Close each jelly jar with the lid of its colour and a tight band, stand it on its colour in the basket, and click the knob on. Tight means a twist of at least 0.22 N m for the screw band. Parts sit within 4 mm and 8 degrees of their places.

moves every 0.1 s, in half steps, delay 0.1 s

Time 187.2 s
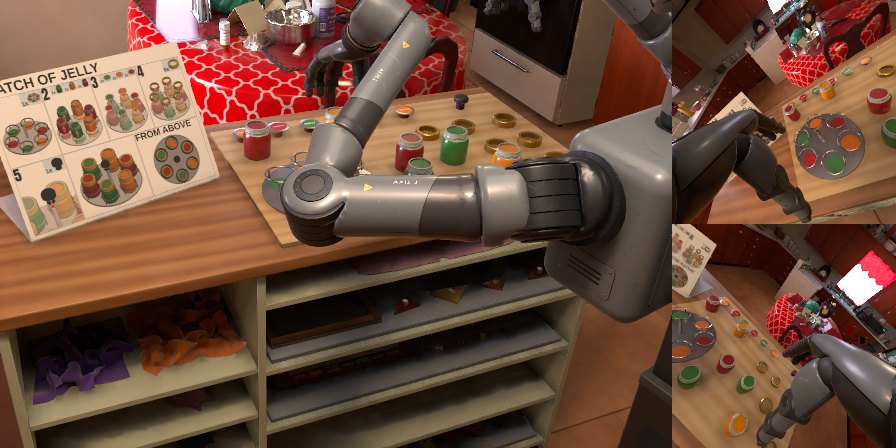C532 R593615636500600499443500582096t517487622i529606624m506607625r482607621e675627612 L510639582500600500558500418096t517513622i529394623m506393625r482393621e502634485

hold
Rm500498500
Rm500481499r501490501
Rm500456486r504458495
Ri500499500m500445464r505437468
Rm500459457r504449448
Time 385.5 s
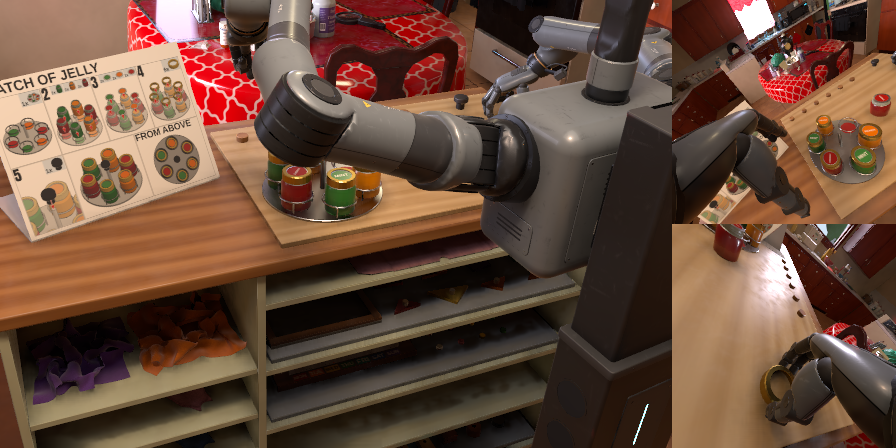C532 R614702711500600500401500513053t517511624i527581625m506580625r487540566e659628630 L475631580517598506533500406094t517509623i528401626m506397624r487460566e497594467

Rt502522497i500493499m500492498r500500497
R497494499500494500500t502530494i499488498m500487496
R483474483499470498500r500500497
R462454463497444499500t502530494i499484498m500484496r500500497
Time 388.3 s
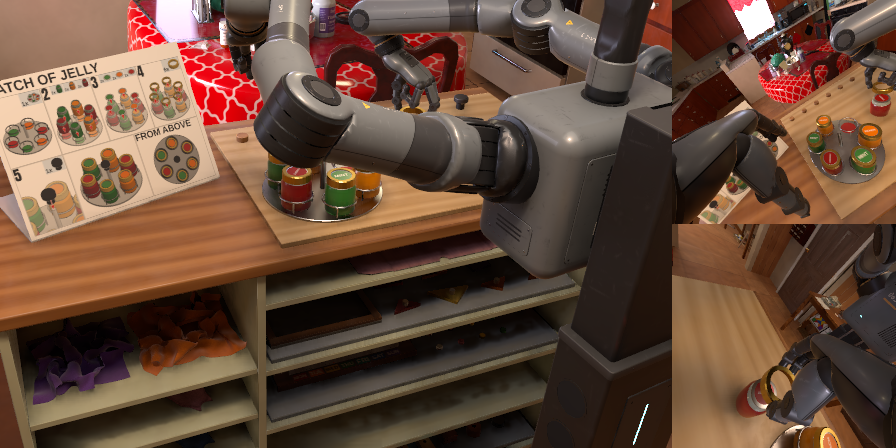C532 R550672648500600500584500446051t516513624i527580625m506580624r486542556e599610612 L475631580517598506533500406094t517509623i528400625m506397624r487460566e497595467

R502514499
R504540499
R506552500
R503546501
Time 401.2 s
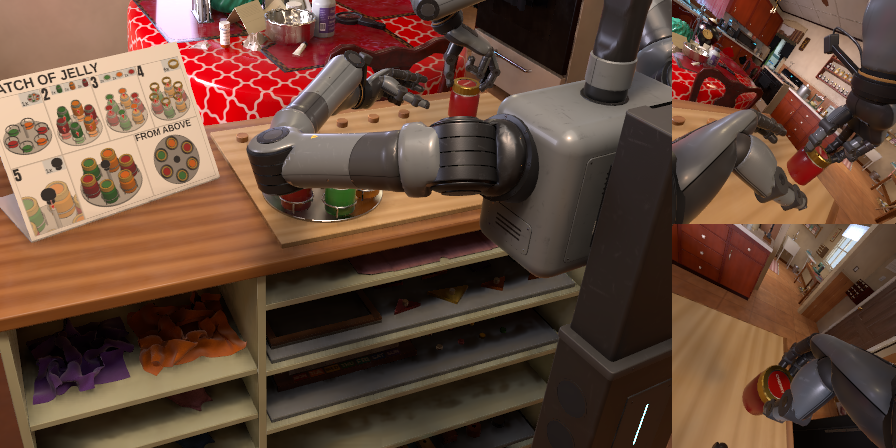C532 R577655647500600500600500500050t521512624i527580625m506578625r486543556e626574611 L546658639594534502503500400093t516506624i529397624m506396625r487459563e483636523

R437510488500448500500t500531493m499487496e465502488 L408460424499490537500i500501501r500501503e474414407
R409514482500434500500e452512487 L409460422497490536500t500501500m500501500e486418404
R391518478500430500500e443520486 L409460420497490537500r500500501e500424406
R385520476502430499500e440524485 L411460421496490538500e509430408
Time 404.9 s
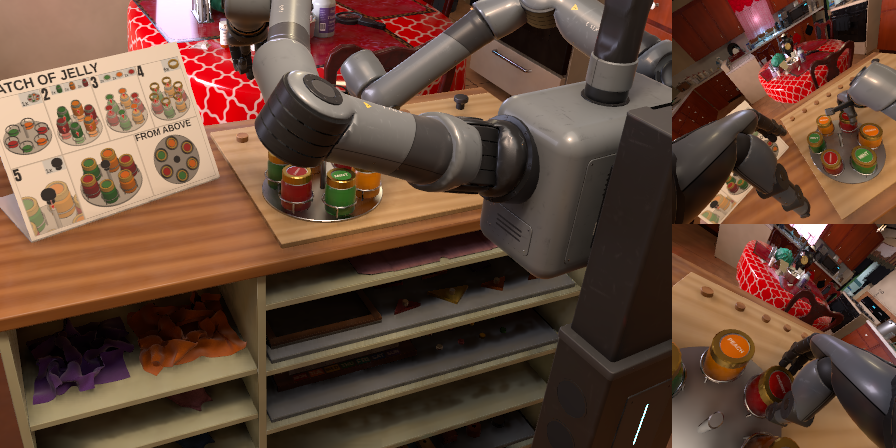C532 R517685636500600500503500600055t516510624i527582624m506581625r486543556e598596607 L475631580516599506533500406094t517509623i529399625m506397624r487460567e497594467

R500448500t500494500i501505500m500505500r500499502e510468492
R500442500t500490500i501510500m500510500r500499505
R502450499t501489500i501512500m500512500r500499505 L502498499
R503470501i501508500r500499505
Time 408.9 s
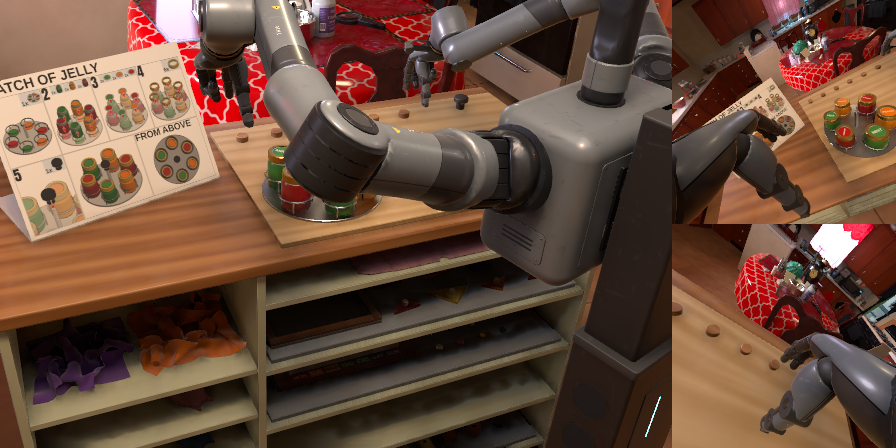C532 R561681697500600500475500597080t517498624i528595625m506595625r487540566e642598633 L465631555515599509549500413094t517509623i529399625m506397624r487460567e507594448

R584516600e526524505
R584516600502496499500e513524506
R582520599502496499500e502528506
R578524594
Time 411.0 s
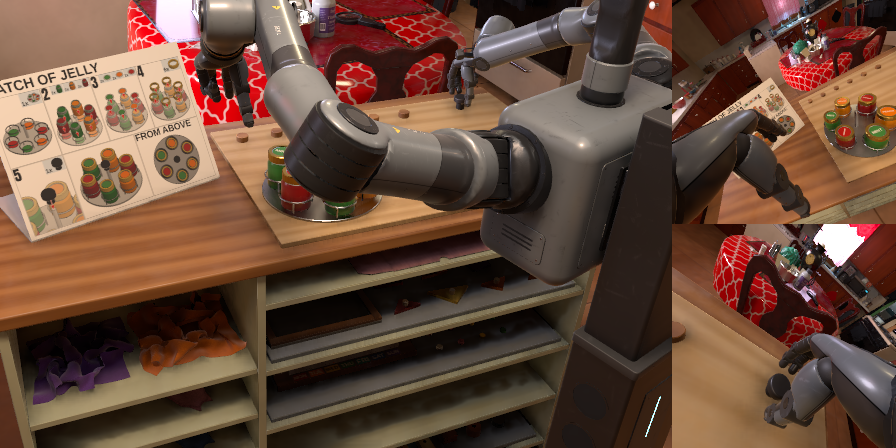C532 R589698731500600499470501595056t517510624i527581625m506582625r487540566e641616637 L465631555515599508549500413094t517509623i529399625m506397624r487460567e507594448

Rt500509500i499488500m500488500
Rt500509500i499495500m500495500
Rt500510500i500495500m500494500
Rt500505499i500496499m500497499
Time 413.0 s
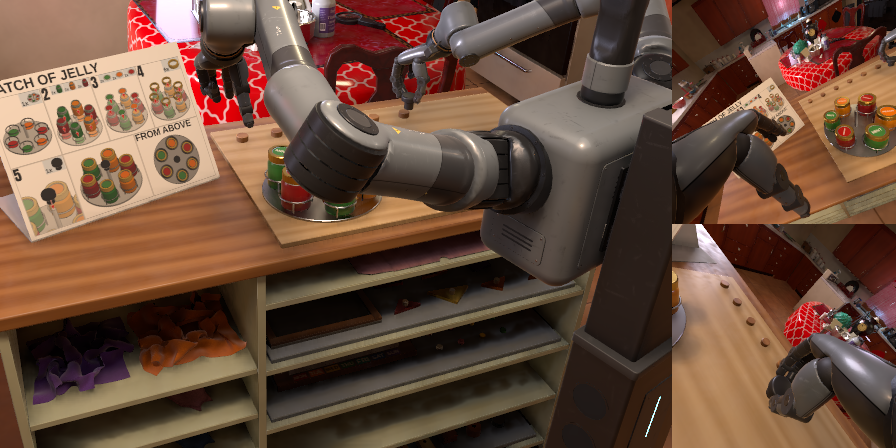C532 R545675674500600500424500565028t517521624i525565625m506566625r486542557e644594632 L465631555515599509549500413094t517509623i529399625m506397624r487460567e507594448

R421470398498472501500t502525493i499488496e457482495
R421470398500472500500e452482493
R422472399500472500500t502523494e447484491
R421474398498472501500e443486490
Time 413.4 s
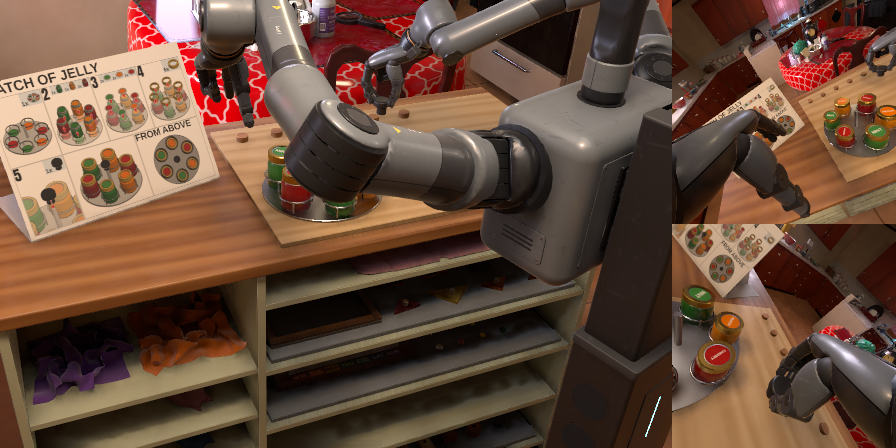C532 R528669652500600500412500547027t517522623i525565625m506566625r486542556e634591630 L465631555515599508549500413094t517509623i529399625m506397624r487460567e507594448

R422474399498472501500e439488487
R420476398500472500500t503522495i499490497m500490496e433490483
R425482402500474500500t503521495e433494481
R438492417500472500500
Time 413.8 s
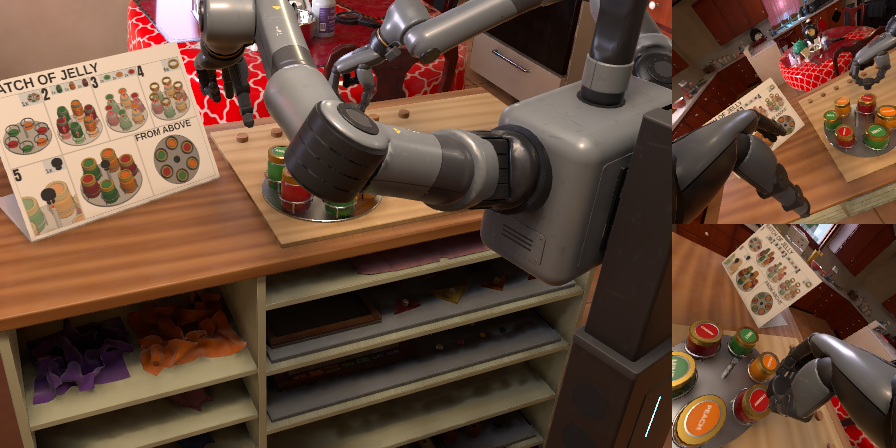C532 R511664629500600500404500528027t517522624i525565625m506566625r486542556e619588627 L465631555515599508549500413094t517509623i529399625m506397624r487460567e507594448

R453500441500474500500t502520495
R475504469499484503500
R495502491
hold
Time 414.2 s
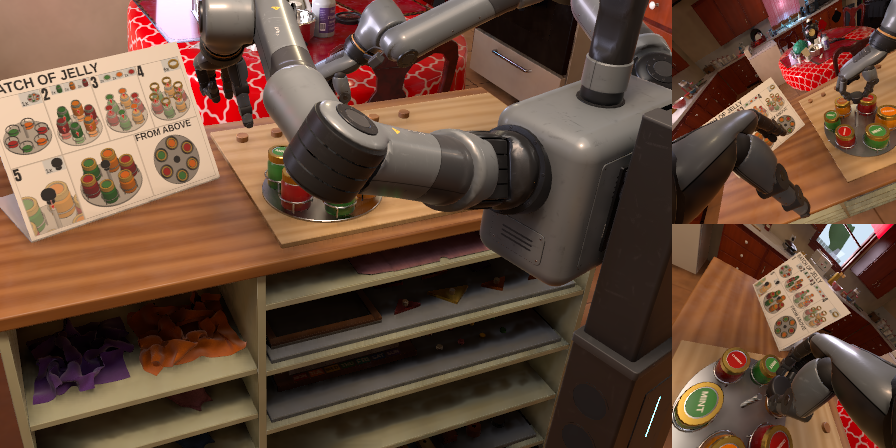C532 R502664618500600500401500513028t517522624i525565625m506566625r486542556e613590625 L465631554515599509549500413094t517509623i529399625m506397624r487460567e507594448

hold
hold
hold
hold
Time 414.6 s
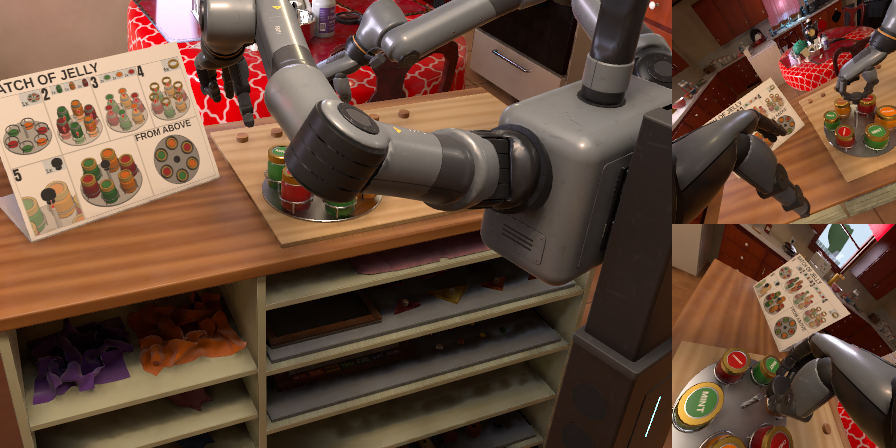C532 R503664618500600500401500513028t517522624i525565625m506566625r486542556e614590625 L465631555515599509549500413094t517509623i529399625m506397624r487460567e507594448

hold
hold
hold
R499524496
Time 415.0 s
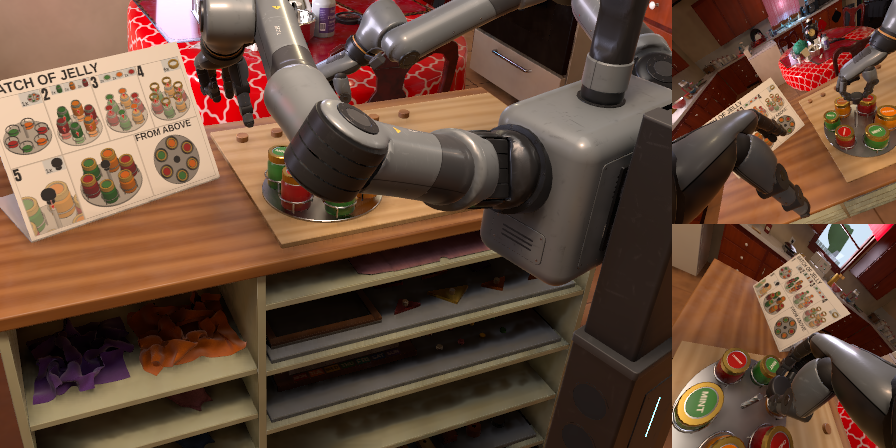C532 R503664618500600500401500513028t517522624i525565625m506566625r486542556e614590625 L465631555515599509549500413094t517509623i529399625m506397624r487460567e507594448

R496546495
R497548497e483516500
R500536500
R502524499502500499500
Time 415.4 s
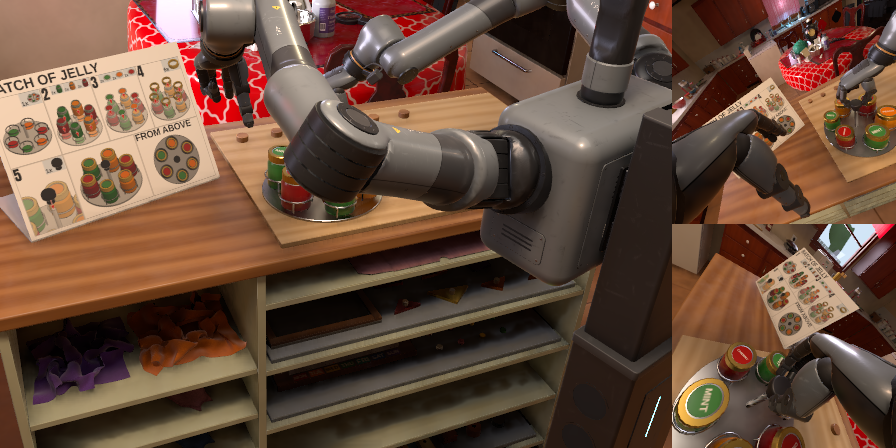C532 R502673618500600500401500513028t517522624i525565625m506566625r486542556e611593626 L465631555515599508549500413094t517509623i529399625m506397624r487460567e507594448

R501514497
R502512499t501521494
Rt501522494i499489497
hold
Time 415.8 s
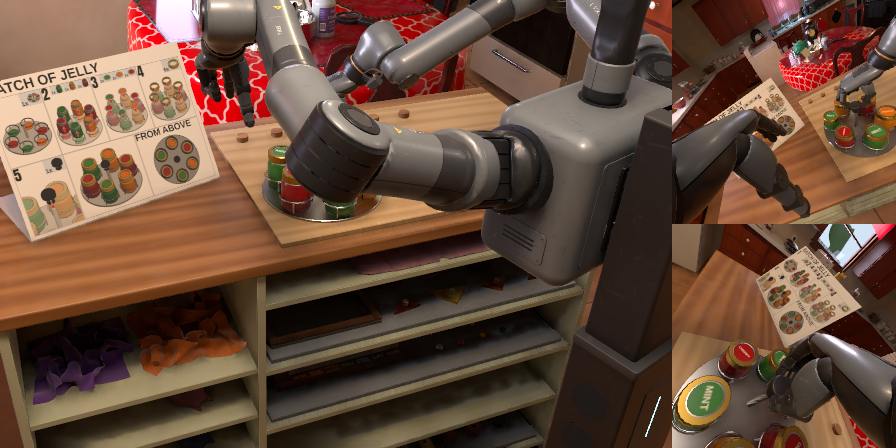C532 R502674618499600501401499513027t517522623i525565625m506566624r486542556e611594626 L466631554515599509549500413094t517509623i529399625m506397624r487460567e507594448

Rt502525493i499488496m500488495
R500510500t503526493
R501506502
R499502503i499488496
R498502501
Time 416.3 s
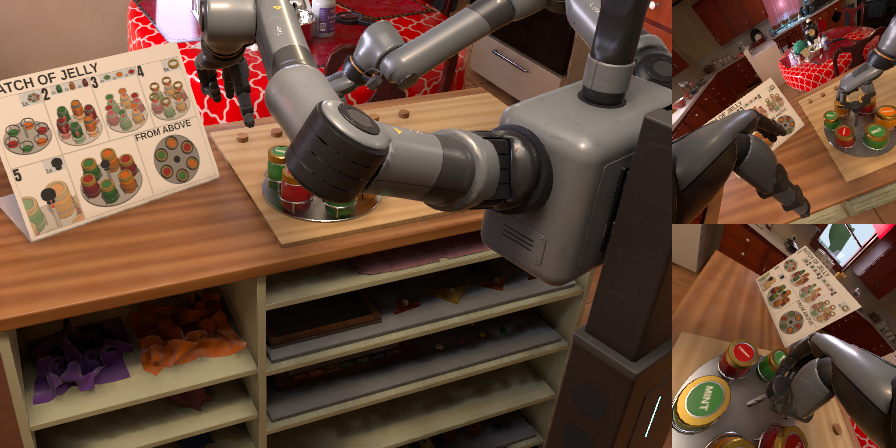C532 R502673618500600500401500513027t517522623i525565624m506566624r486542556e610594626 L466631554515599509549500413094t517509623i529399625m506397624r487460567e507594448

R497502499
R500502496t503525493m500489496
R502502495
R503502497
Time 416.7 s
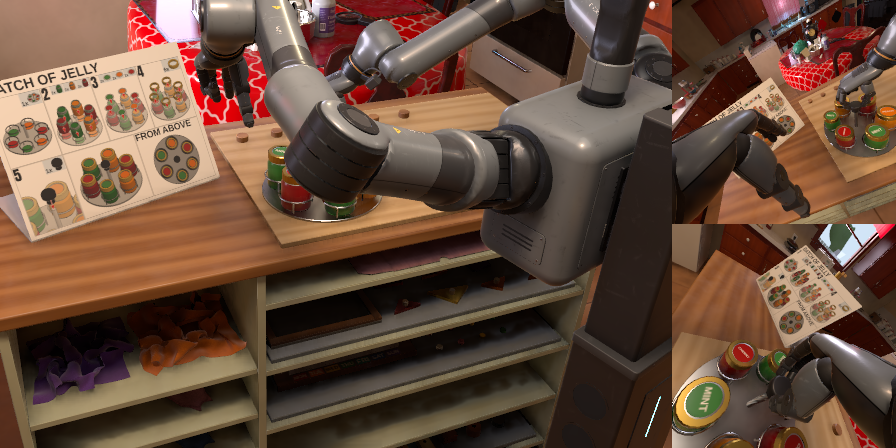C532 R502673618500600500401500513027t517522623i525565624m506566624r486542556e610594626 L465631555515599509549500413094t517509623i529399625m506397624r487460567e507594448

R504502500
R505502502
R504502505
hold
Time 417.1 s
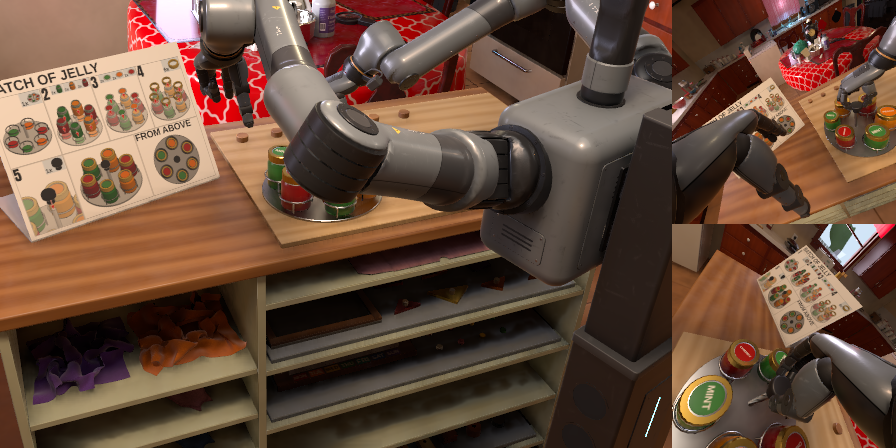C532 R503674617500600500401500513027t517522623i525565624m506566625r486542556e611594626 L465631555515599509549500413094t517509623i529399625m506397624r487460567e507594448

R500500504t502524494i499489497
R497500503
R496500501
R497500499t502522494m500489496
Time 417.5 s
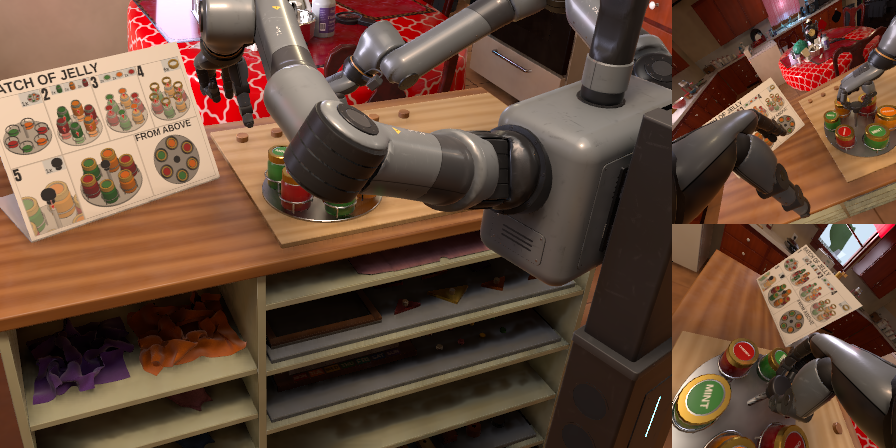C532 R502674618500600500401500513027t517522623i525565625m506566625r486542556e611594626 L465631554515599509549500413094t517509623i529399625m506397624r487460567e507594448

R499500498t502521495i499490497m500490496
R499504498t502520495
R500506500
Rt502521495
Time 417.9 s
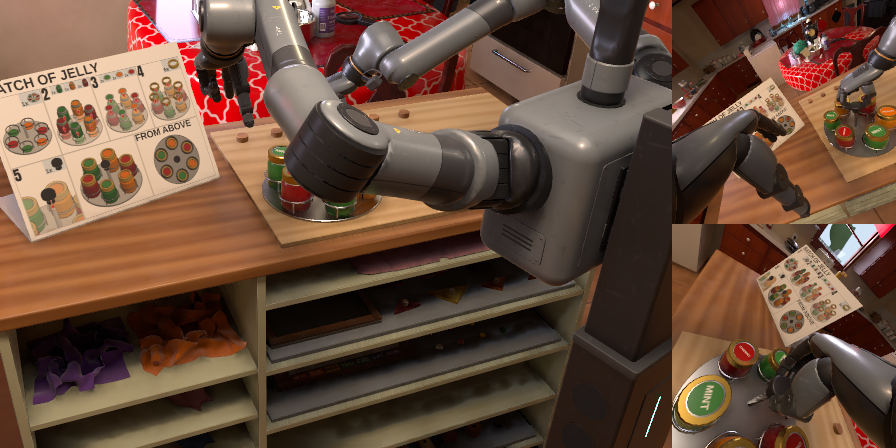C532 R502674618500600500401500513028t517522623i525565625m506566625r486542556e610594626 L465631555515599509549500413094t517509623i529399625m506397624r487460567e507594448

R500502500
hold
hold
R500508500
R500514500
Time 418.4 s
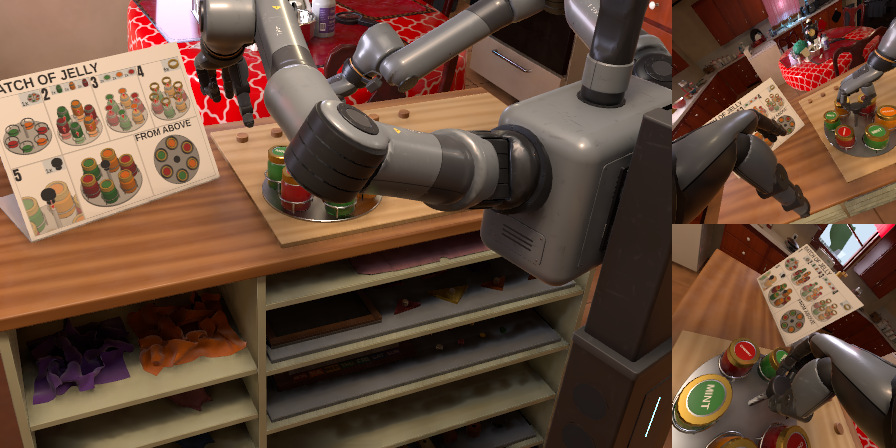C532 R502675618500600500401500513028t517522623i525565625m506566625r486542556e610595626 L465631555515599509549500413094t517509623i529399625m506397624r487460567e507594448

R500516500
R500514500
R501514502
R501516502t502523494i499489497m500490496
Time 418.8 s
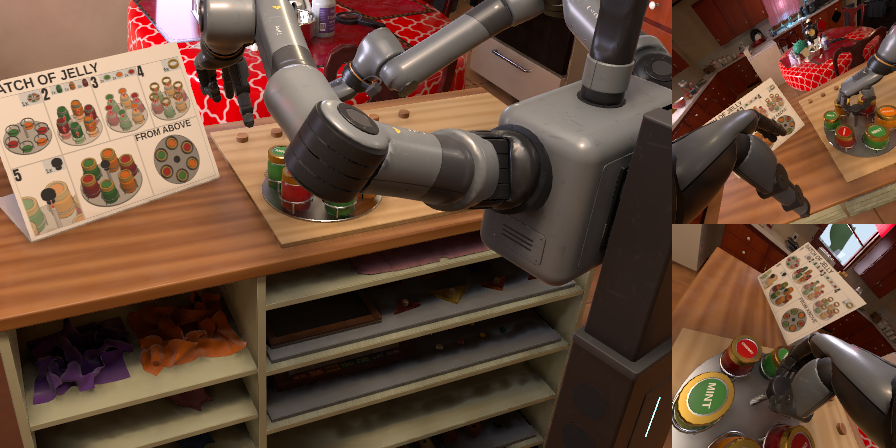C532 R502677618500600500401500513028t517522624i525565624m506566624r486542556e610597627 L466631554515599509549500413094t517509623i529399625m506397624r487460567e507594448

Rt502524494m500489496
R501516502
Rt502525493
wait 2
R501506502
R501500502
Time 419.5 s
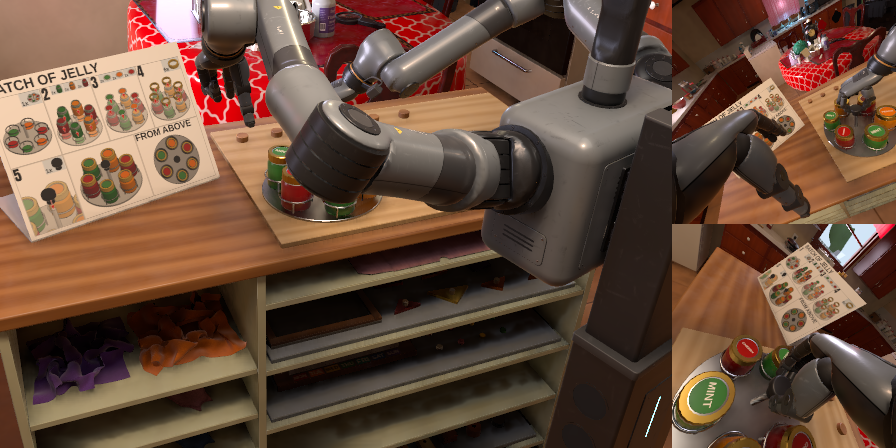C532 R502677618500600500401499513027t517522623i525565625m506566624r486542556e610597627 L466631554515599509549500413094t517509623i529399625m506397624r487460567e507594448

R499498503e499492496
R500494500
Rt502523494
hold
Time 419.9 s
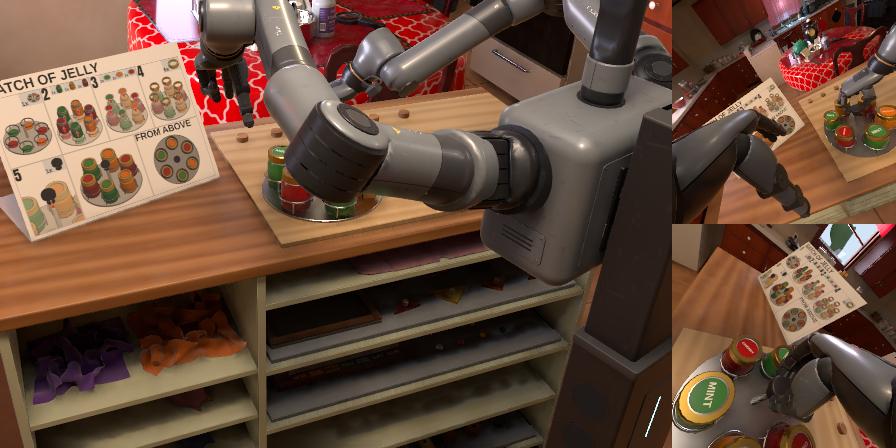C532 R502677618500600500401500513027t517522623i525565625m506566625r486542556e610596626 L465631555515599509549500413094t517509623i529399625m506397624r487460567e507594448

Rt502521495i499490497m500490496
Rt502520495
Rt501515497i500493498m500493497
Rt500505499i500498499m500498499
R500496500500502500500t500499500i500501500m500501500
Ri500501500m500501500
R500492500t500499500i500502500m500502500
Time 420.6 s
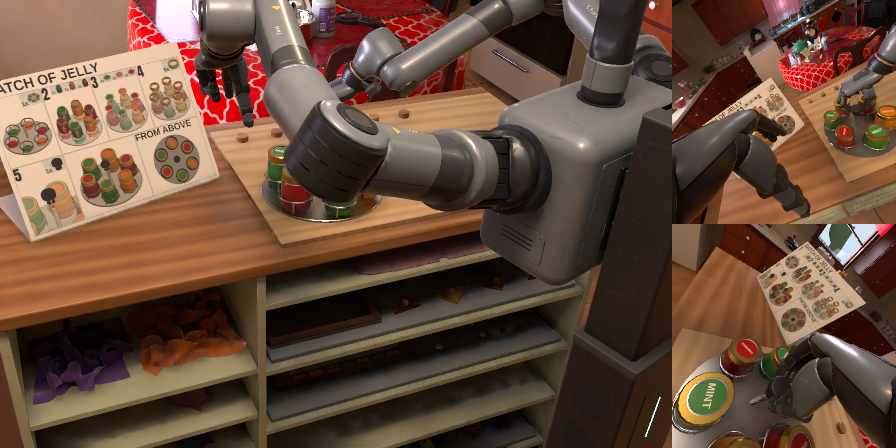C532 R502677618500600500401500514031t517519624i525566625m506567625r486542556e610595626 L465631555515599509549500413094t517509623i529399625m506397624r487460567e507594448

R503470501t500499500i500503500m500503500
R507446497t500495500i501507500m500507500r500499502
R527428487t500491500i501512500m500511500r500499505
R548422479t500488500i501516500m500515500r500499505e556450495
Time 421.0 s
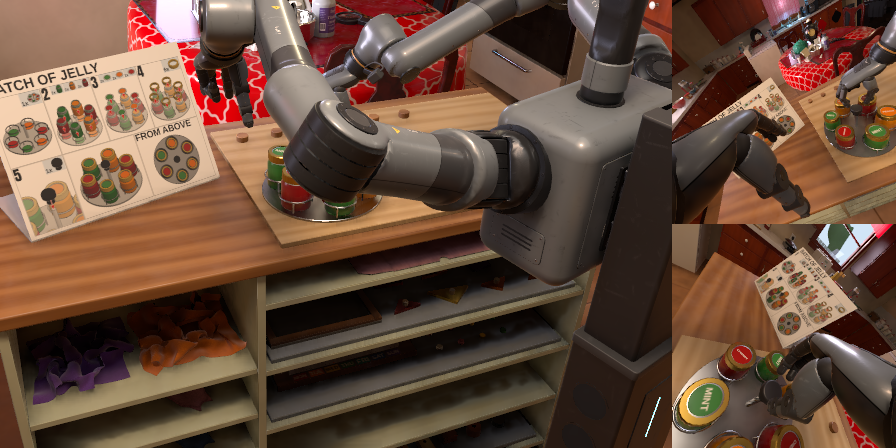C532 R503668617500600500401500514039t517517624i526571625m506572625r487542557e612592626 L465631555515599508549500413094t517509623i529399625m506397624r487460567e507594448

R563428475t500485500i502517500m500517500r500499506e564452494
R567438474t500484500i502517500m500517500r500499505e567462495
R558456477499498498500i501513500m500513500r500499504e559474496
R542474481t500495500
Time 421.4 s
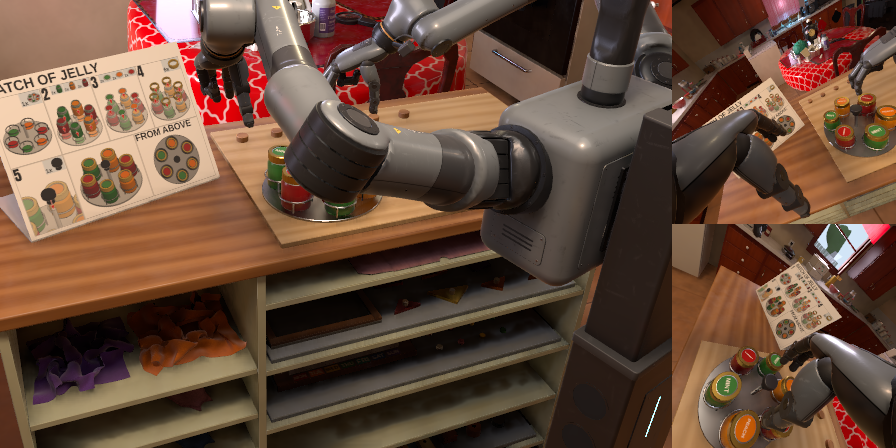C532 R517653612499600501401499514078t517498624i528593625m506593625r487540565e626583625 L466631555515599509549500413094t517509623i529399625m506397624r487460567e507594448

R522490491r500500501
R507498497r500500501
hold
hold
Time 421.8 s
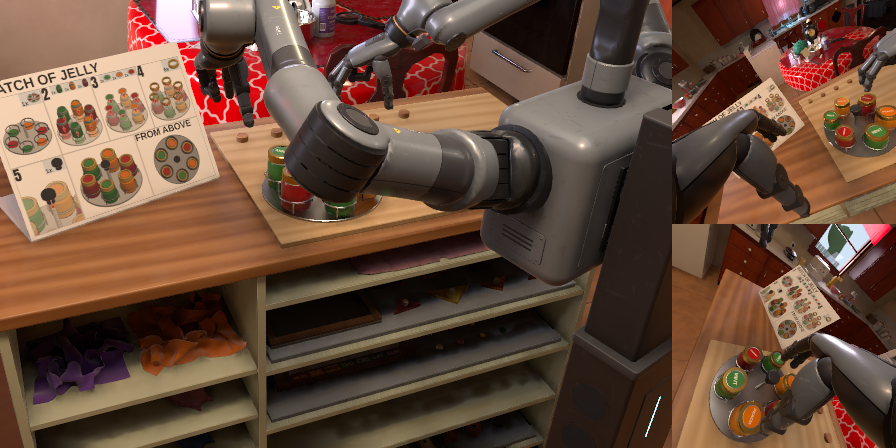C532 R521651610500600500401500513085t517496624i528598625m506597625r487540567e632581625 L465631555515599509549500413094t517509623i529399625m506397624r487460567e507594448

hold
hold
hold
hold
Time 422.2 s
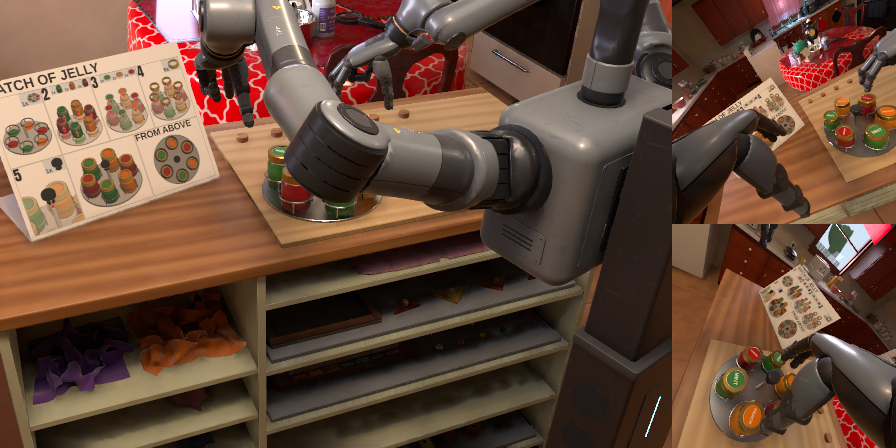C532 R521651610500600500401500513085t517496624i528598625m506597625r487540567e631581625 L465631555515599509549500413094t517509623i529399625m506397624r487460567e507594448

hold
hold
hold
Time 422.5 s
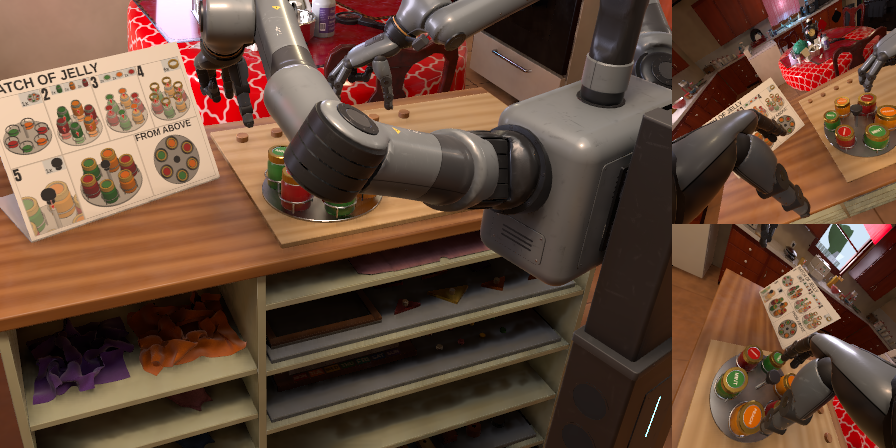C532 R521651610500600500401500513085t517496624i528598625m506597625r487540567e631581625 L465631555515599509549500413094t517509623i529399625m506397624r487460567e507594448

hold
hold
hold
hold
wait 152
done
